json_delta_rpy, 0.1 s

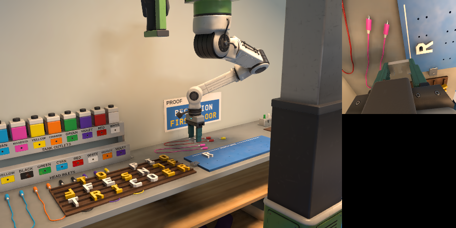R 592 -121 937, 0 0 -100, -100 -1 0, 49. Base. Camera -554 778 1406, 81 -54 -23, -56 -83 -2

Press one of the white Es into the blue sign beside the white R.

{"arm": {"grip": 0.41}}
